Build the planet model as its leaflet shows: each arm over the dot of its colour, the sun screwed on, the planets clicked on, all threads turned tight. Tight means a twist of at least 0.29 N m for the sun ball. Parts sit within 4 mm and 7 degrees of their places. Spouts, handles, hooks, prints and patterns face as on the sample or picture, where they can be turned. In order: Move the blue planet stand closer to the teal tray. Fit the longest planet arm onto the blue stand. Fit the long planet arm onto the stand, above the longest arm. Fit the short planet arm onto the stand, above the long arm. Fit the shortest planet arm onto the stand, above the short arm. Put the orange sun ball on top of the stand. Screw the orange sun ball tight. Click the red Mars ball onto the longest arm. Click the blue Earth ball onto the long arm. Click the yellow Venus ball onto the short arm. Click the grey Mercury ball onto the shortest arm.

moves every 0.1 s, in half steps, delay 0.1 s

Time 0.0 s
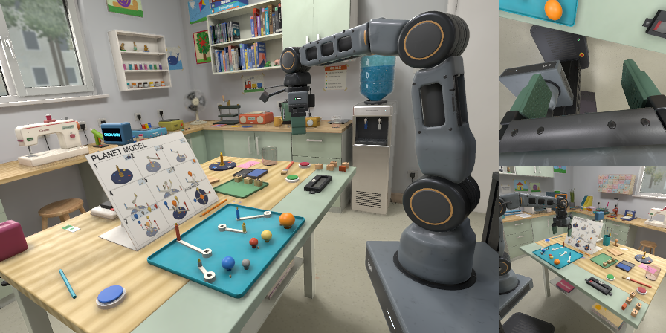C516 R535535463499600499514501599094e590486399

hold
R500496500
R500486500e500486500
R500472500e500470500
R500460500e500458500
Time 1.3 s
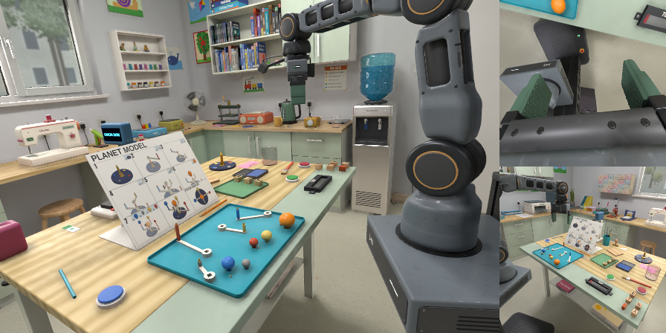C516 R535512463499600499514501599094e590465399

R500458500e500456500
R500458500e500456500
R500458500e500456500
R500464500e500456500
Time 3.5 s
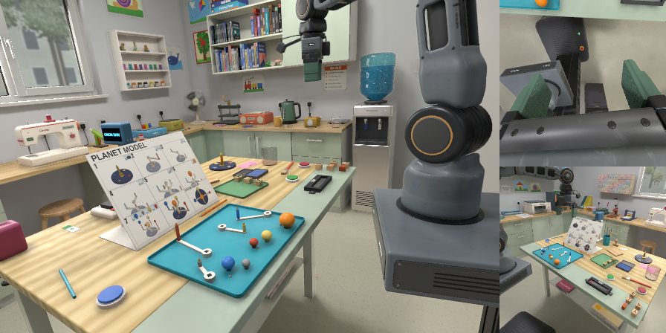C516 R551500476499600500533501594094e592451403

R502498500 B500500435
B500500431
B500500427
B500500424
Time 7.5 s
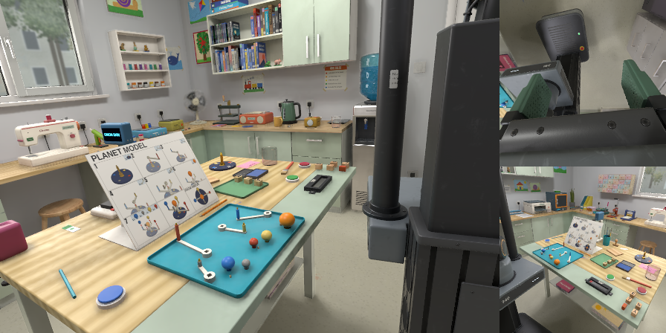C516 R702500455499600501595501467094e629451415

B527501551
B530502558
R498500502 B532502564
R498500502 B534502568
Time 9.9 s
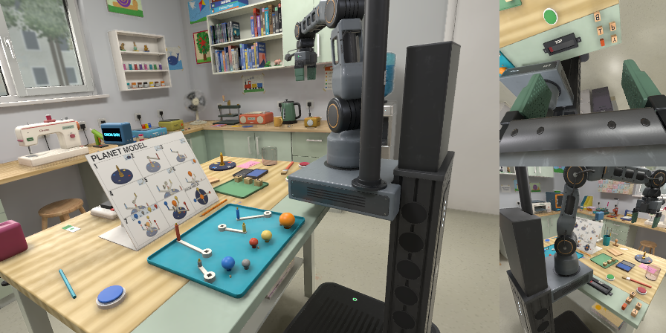C516 R557500578499600500560501580094e573451496

R502500500 B516501529
B512501522
B508501516
R502498500 B504501510
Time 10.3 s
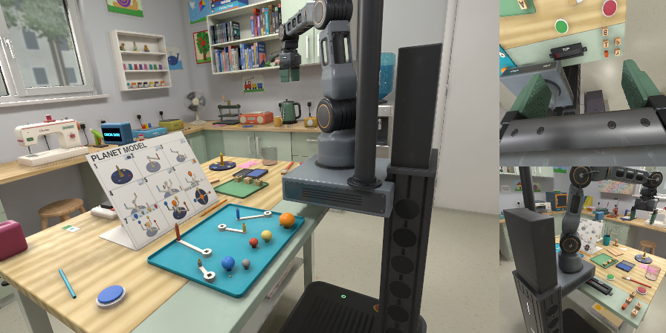C516 R543500579499600500553501585094e568451498

hold
hold
hold
hold
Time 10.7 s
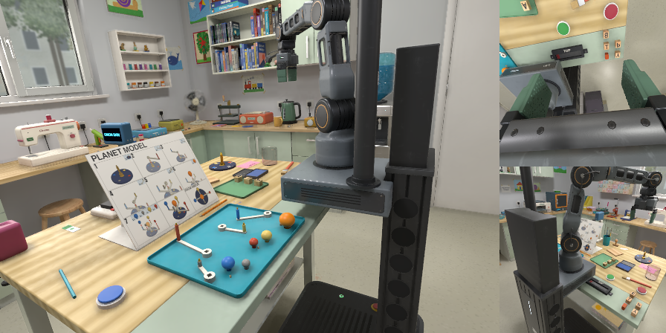C516 R542500579499600500552501585094e567451498

R481518510502502504460 B500500500
R458538520505504509460
R433562532507506511460
R418576541509506513500
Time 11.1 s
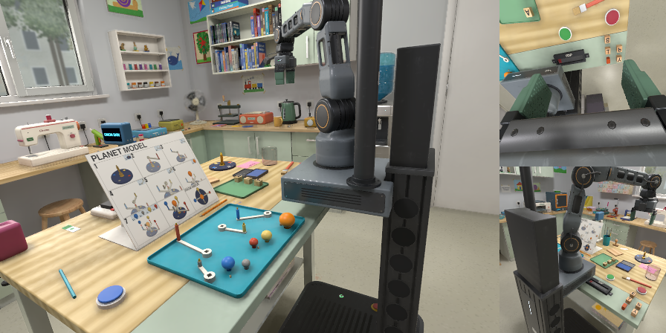C516 R537505582496600502554501584094e565452502

R409586546511506517460
R407588548512508519460
R405588548512508517460
R403588547512508517500
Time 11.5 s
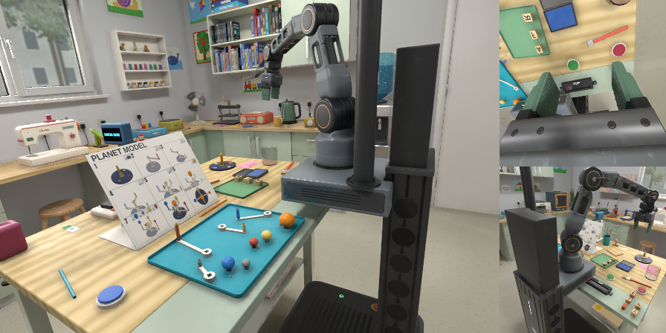C516 R518523591485598509558501581061e558455513

R405590548512508517500
R405590548514508517500
R405588550514508517500
R405588550514508517500
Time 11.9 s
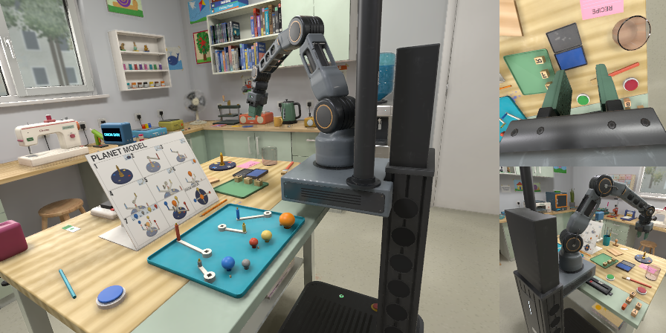C516 R501539600476596518562501578034e551461522

R409590550513508515500
R407590548513508515500
R407590550515506515500
R409588550515506515500
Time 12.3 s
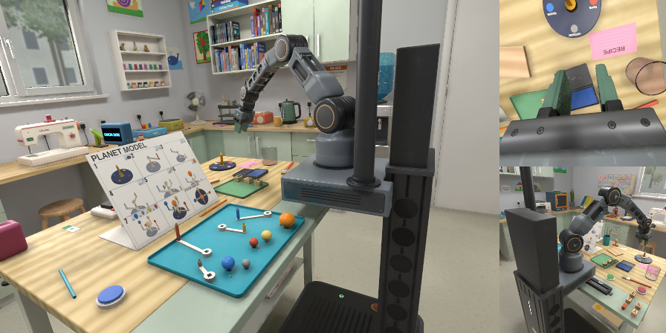C516 R481558610468591527567501575034e539473534

R417586547513506513500
R428578542511506511500
R445562533507504509500
R464542523505502507500
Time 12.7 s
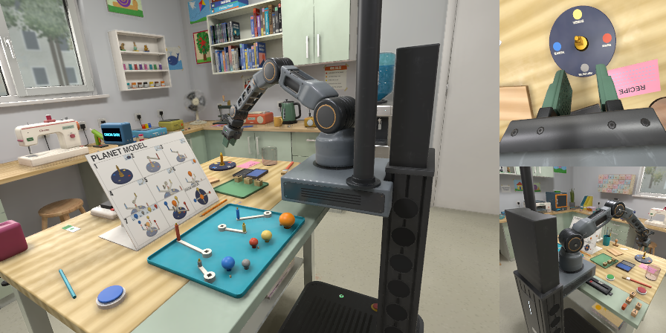C516 R463577620461584537570501572034e527495544

R481522514
R491508505
R498502502
hold
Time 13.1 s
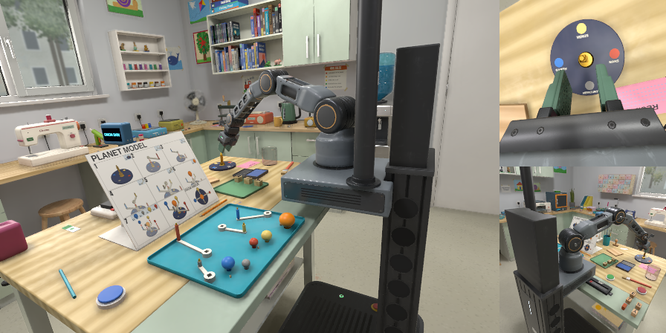C516 R459582623459583538570501571034e525500545

hold
hold
R493512509
R486526517
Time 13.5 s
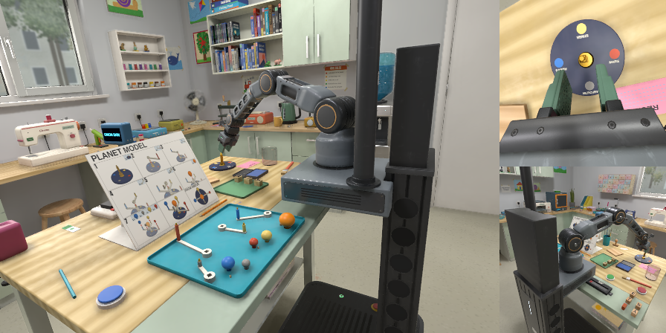C516 R459582623459583539570501571034e525501546

R482536520
R482534518
R484534517
R484534517
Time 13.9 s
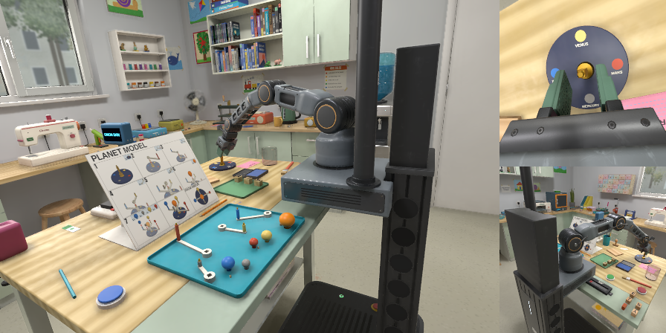C516 R455589627459583538570501571034e523509548

R485530515
R487526511
R491516507
hold
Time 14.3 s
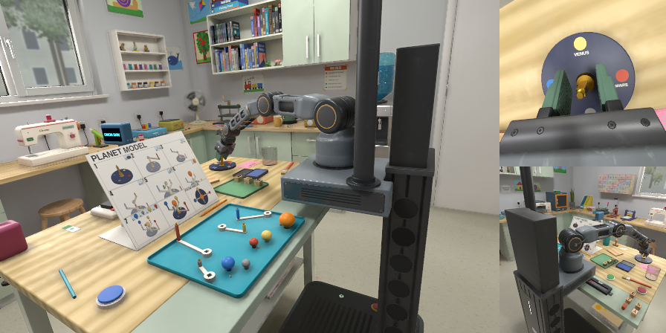C516 R452595630459583538570501571034e521522549

hold
R500498500500500500466
hold
hold
hold
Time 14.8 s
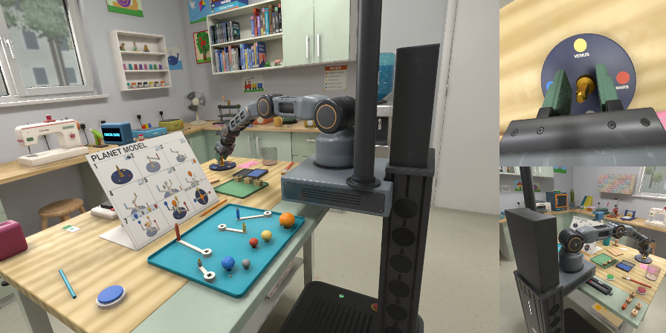C516 R452595630459583538570501571034e521523549

hold
hold
hold
R502500500
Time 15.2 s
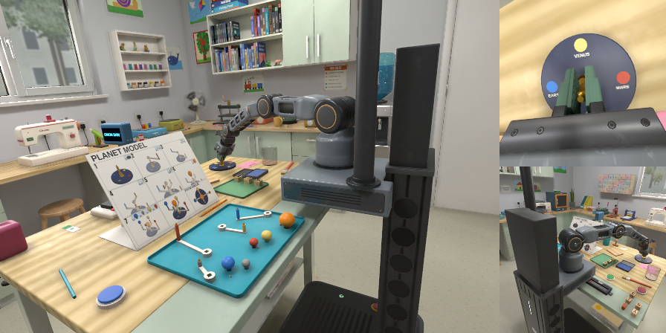C516 R452595630460583539570501571010e521523549

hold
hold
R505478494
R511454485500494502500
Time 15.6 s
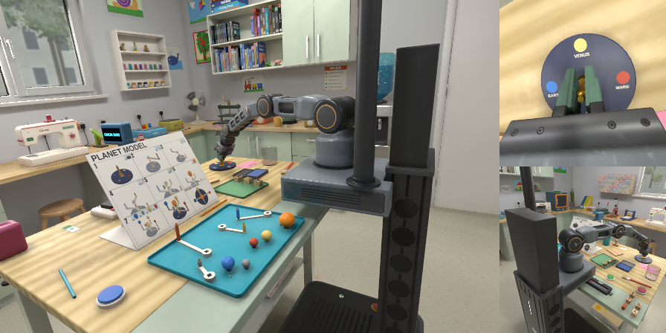C516 R452595629460583539570501571010e521521549

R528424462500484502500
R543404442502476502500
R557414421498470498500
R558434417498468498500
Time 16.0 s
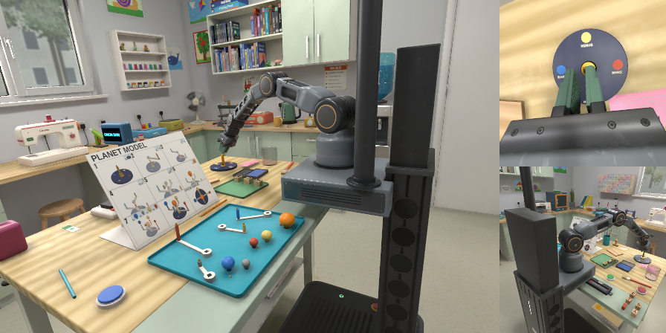C516 R460579619453582532559501581004e527495544

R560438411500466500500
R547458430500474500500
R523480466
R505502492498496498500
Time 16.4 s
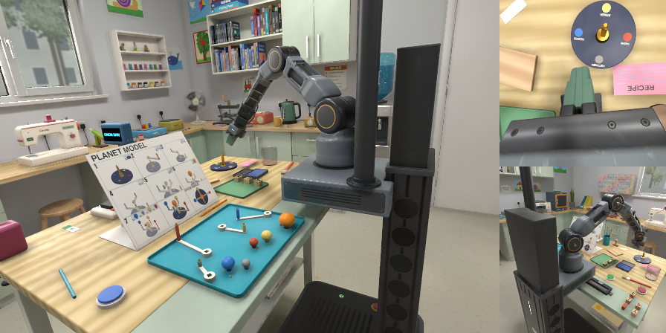C516 R469569606448582525544501590000e534480538

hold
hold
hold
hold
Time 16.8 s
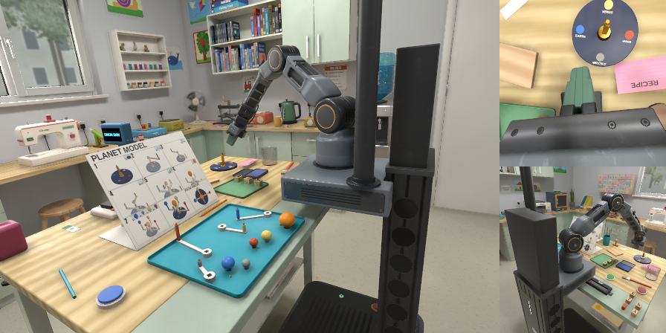C516 R469570605449582524544501590000e535480538

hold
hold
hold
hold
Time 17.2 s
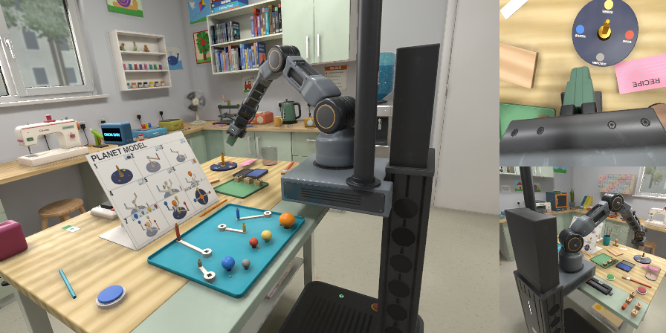C516 R469570605449582524544501590000e535480538

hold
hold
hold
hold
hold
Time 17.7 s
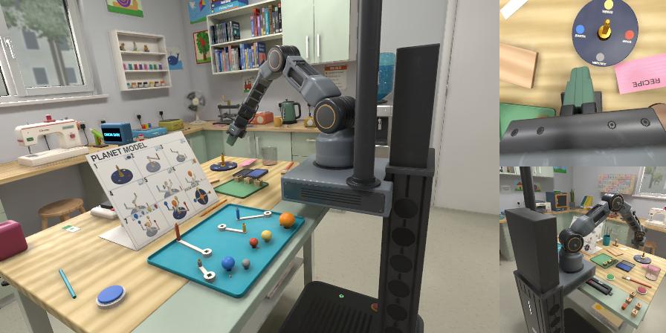C516 R469570605449582524544501590000e535480538

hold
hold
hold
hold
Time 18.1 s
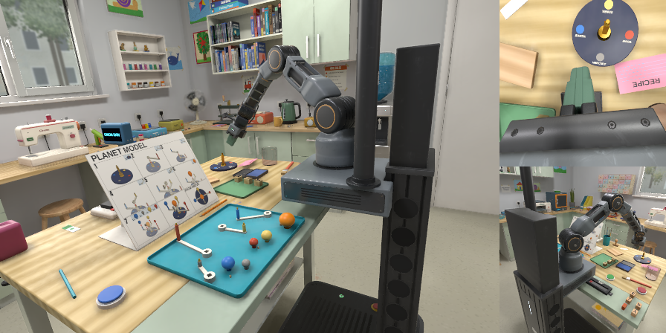C516 R469570605449582524544501590000e535480538

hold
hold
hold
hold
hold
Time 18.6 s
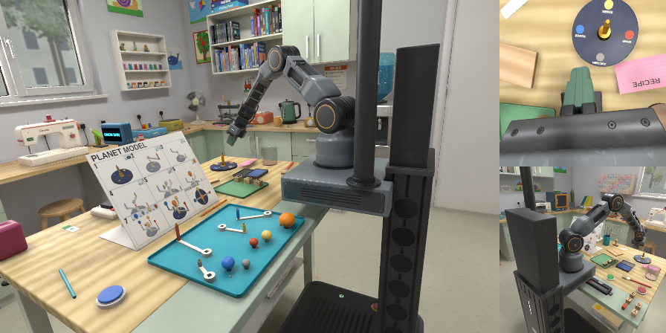C516 R469570605449582524544501590000e535480538

R490514521500510498534
R478530544498522496500
R464548561496530496500
R462552567496534496500
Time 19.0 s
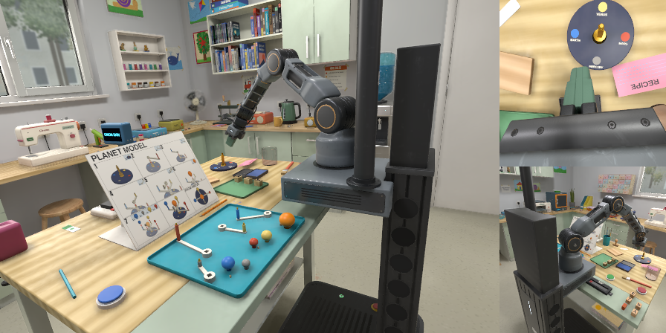C516 R466574611453584528552501585000e530488542

R469546555496528496500
R478534538498518498500
R488520521500510500500
R493510507
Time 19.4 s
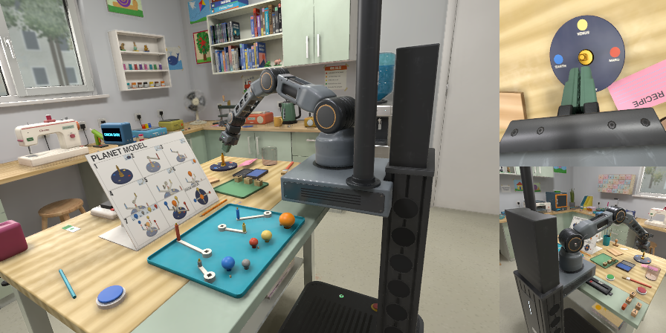C516 R460583622460586533566501575010e525501546

hold
hold
hold
hold
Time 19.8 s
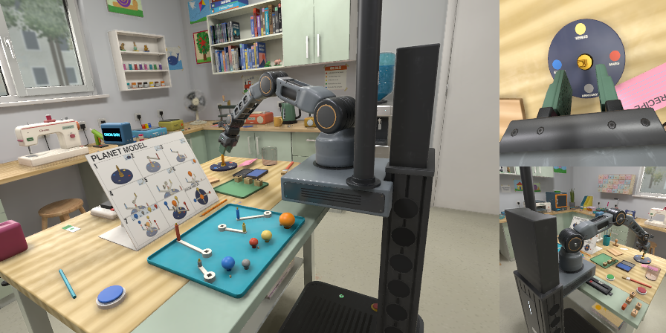C516 R460584622461585534567501574034e525501546

R493516507
R485534515
R480546518
R478544518
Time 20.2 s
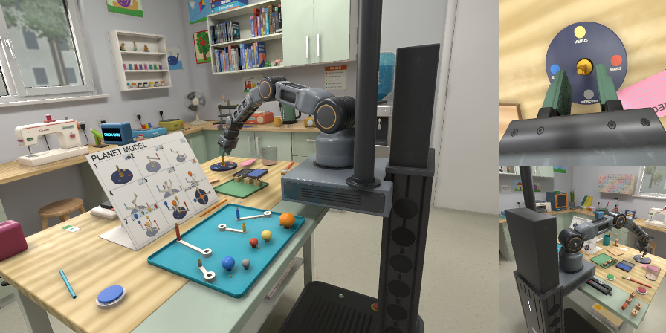C516 R458588624461586534567501574034e524506547

R480540516
R485536513
R491520507
hold
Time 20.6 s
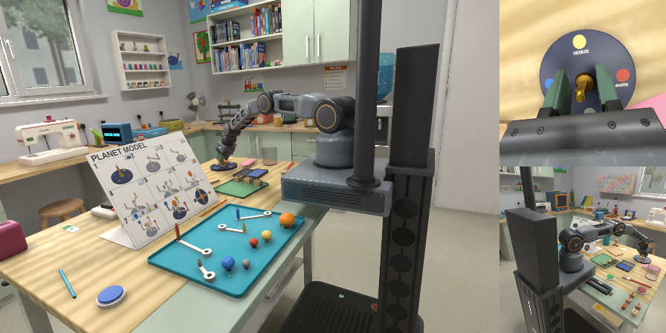C516 R454596627461586534567501574034e522521549

hold
R500500500500500498466
hold
hold
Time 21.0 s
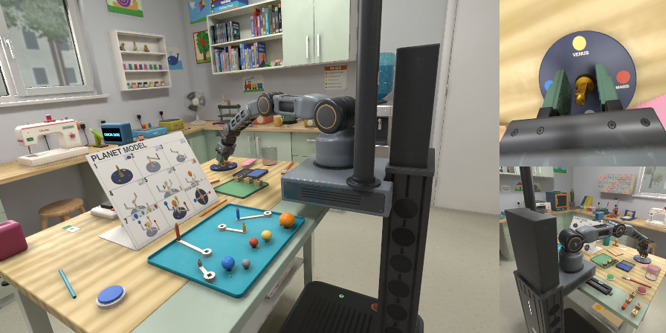C516 R454596627461586534567501574034e522521549

hold
hold
hold
hold
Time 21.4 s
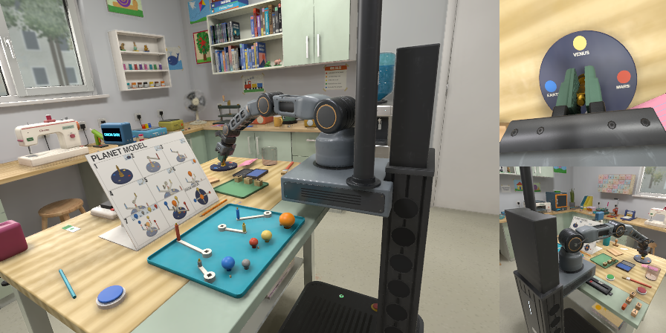C516 R454596627462586534567501574010e522521549

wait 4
R500498500
R500494500
R500490500
R500484500
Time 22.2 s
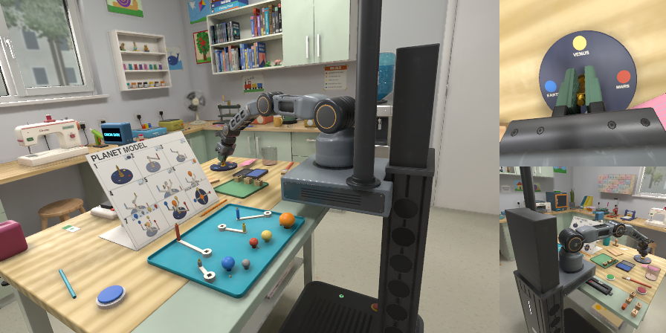C516 R454596627462586534567501574010e522521549

R500478500
R500474500
R500470502
R500472500
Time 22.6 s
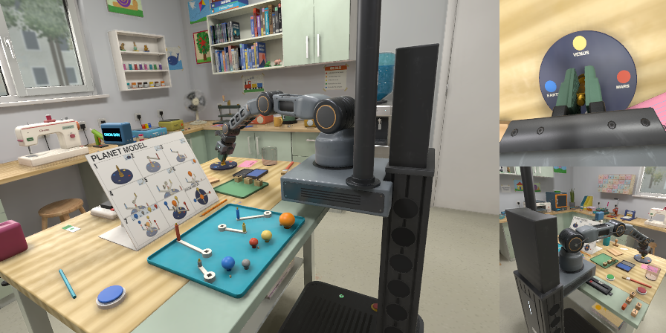C516 R454595627462586534567501574010e522520549

R502472498
hold
hold
hold
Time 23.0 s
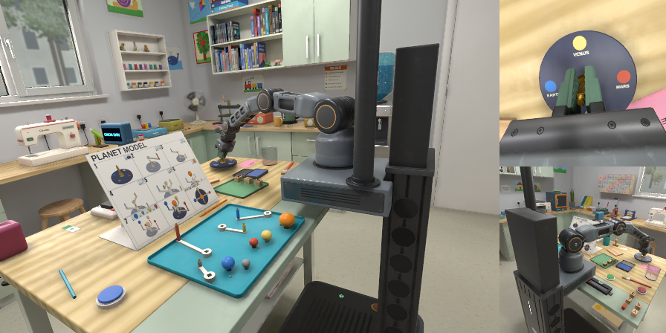C516 R454592627461586534567501574010e522517549

R507486495500498500500
R511482489500494502500
R518476484500490500500
R522472476500488500500
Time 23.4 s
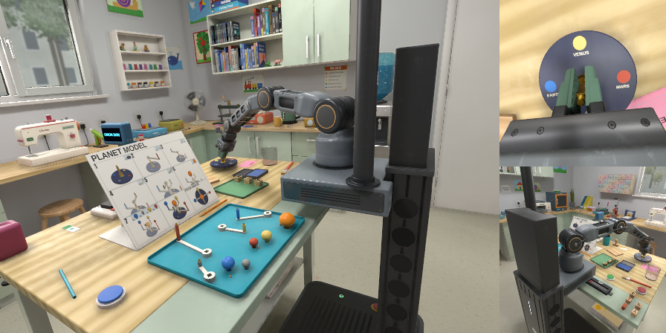C516 R455591626460586533565501576010e522515549

R529468468500484500500
R536468461500480500500
R540468455500476500500
R543470452500476500500
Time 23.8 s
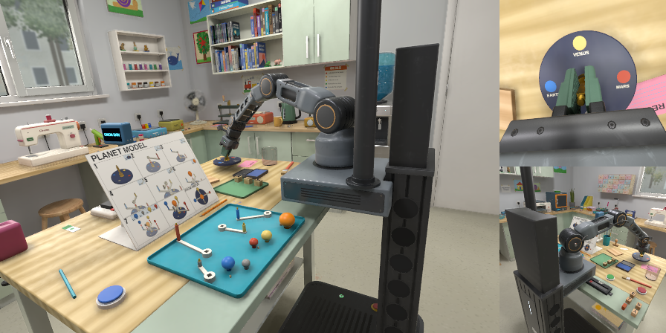C516 R462586618455586526552501585010e527500547

R547472446502474500500
R553476443502474500500
R556480439500474500500
R556482437498474500500
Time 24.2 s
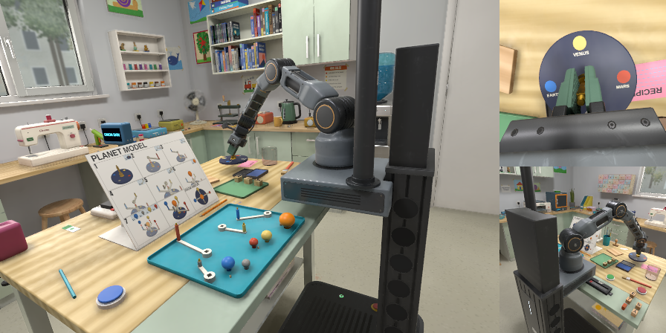C516 R472583607451585519536500593010e533487543

R558484437500474500500
R560488437500476500500
R558490437500478500500
R556492437500480500500
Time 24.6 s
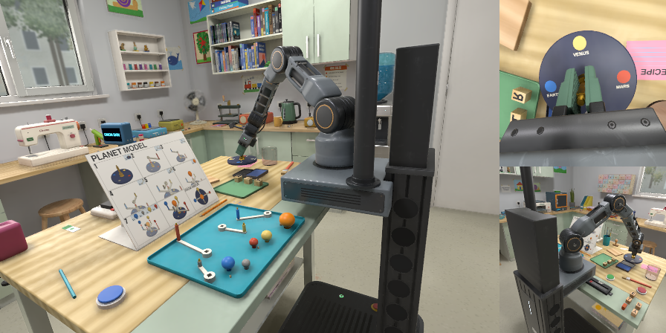C516 R482582596449585511521500598010e538480540

R556492437500482500500
R556492439498486500500
R551492444498488500500
R547492450500490500500
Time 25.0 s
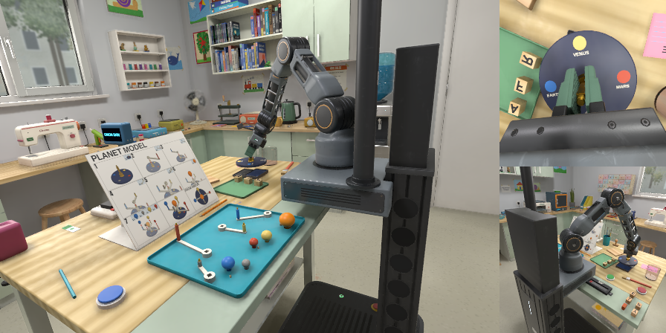C516 R494582583448585505509500600010e545472535

R542494454500492500500
R538494457500494500500
R533494465
R527492472498498500500
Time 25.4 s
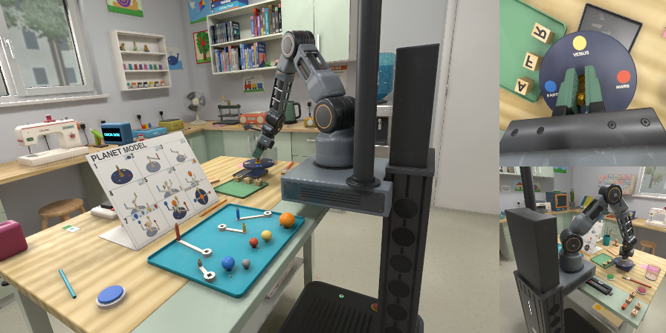C516 R501582575448585503505499600010e547469533

R520492480
R513492487
hold
hold
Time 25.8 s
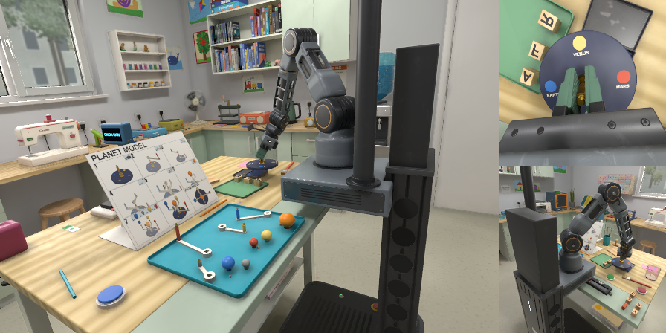C516 R505582572448585502504500600010e549467531

R502492498
hold
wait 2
B497500496
B486500486
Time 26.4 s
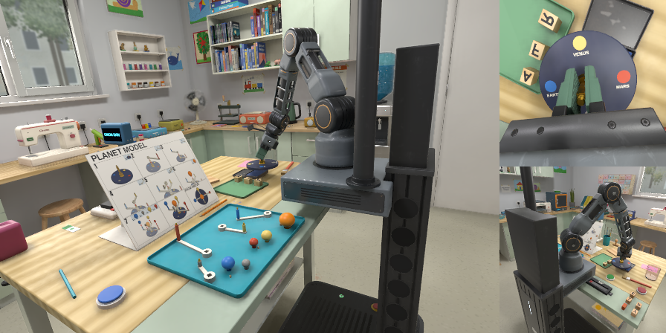C516 R505582572448585502504500600010e550467531

B472501471
B458502456
R508488499 B447503445
R506490499 B440503440
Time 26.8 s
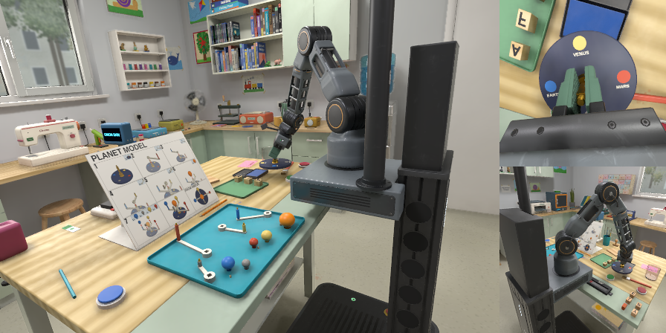C516 R529582571449585508516500599010e569467526

B438503438
B441503440
B447503445
B457502456
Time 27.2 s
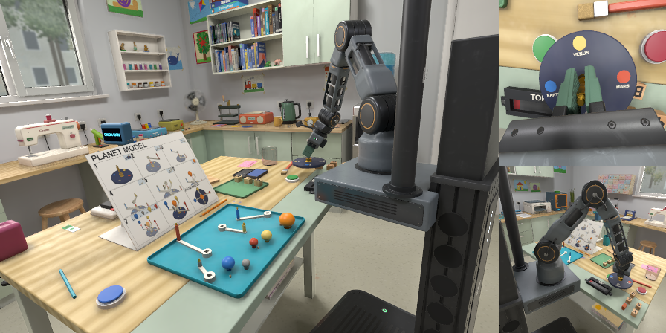C516 R563582566450585516531500595010e591467516

R500492500502500500500 B469501470
R498492500 B484501486
R496494500 B495500500
B500500514
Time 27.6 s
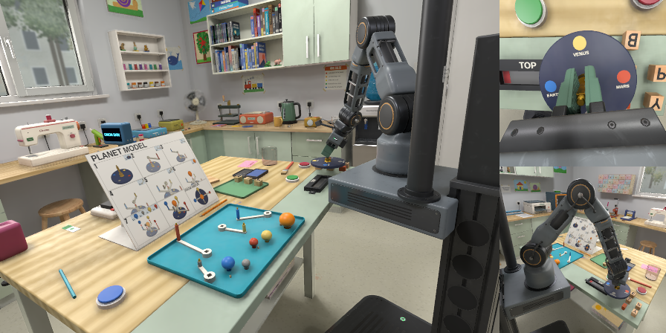C516 R578582561452585521538499593010e606467507

B500500527
R500490496 B499500539
B499500550
B498500559
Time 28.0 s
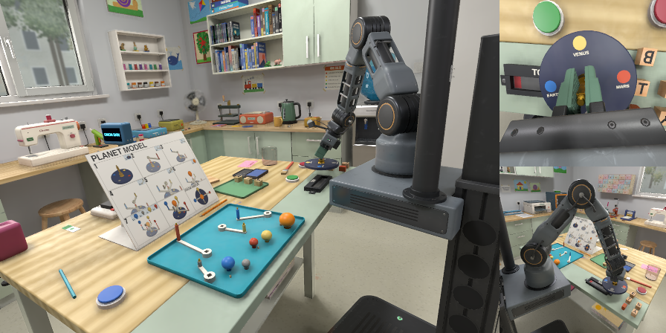C516 R566582555450585515528499596010e600467505

B498500567
R502492496500498500500 B497500574
B497500579
B497500582
